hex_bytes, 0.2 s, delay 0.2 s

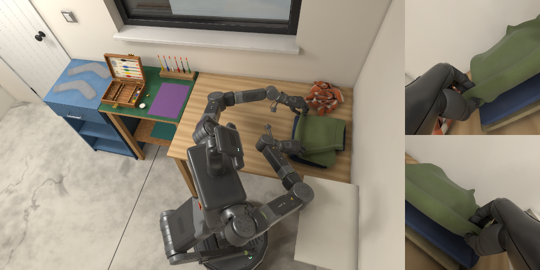R 299 1343 731, 43 90 8, 90 -42 -8, 3, tips 17 42 122, 23 60 125, 4 60 125, -13 54 121, -28 56 109. L 363 1342 958, 41 90 -13, -86 43 27, 2, tips 17 -43 122, 21 -62 126, 3 -59 125, -12 -53 122, -28 -55 109. Base. Camera 1401, -13 83 54, 99 15 0

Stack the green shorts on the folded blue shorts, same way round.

800800800800800800FFF800800800800800800800800800800800800800800800800800800800800800FFF800800800800800800800800800800800800800800800800800800
